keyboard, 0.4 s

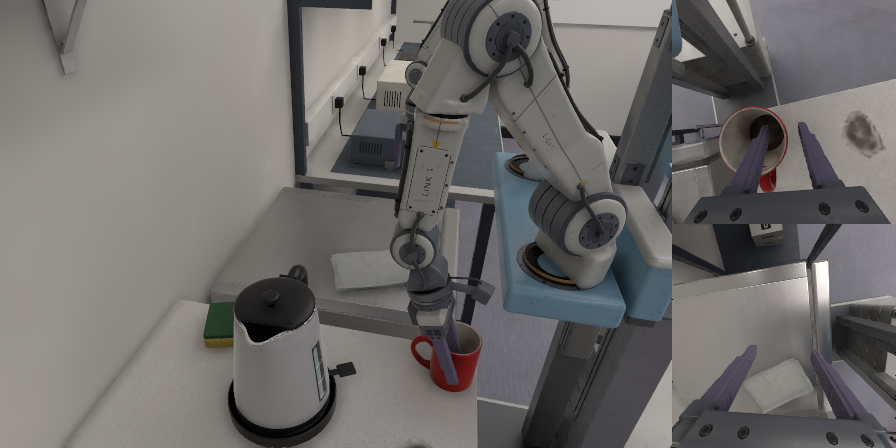R 207 549 1153, 0 100 0, 89 0 -46, 79. L 197 619 541, 33 93 -13, -37 0 -93, 41. Camera 745, 0 54 84, 100 0 0

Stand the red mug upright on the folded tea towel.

L> x41
